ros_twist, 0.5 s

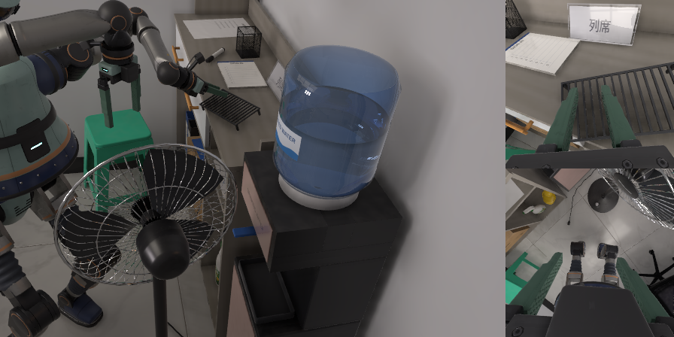R 406 59 1161, 0 0 -100, 0 -100 0, 80. L 347 571 979, 31 81 -50, 94 -35 0, 34. Camera 1104 -640 1768, -35 71 -61, 86 51 9

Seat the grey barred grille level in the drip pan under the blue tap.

right_twist: {linear: {x: 0.000, y: 0.000, z: 0.000}, angular: {x: 0.00, y: 0.00, z: 0.00}}
right_gripper: {position: 0.080}
left_twist: {linear: {x: -0.004, y: -0.004, z: 0.001}, angular: {x: 0.06, y: -0.07, z: 0.01}}
left_gripper: {position: 0.050}
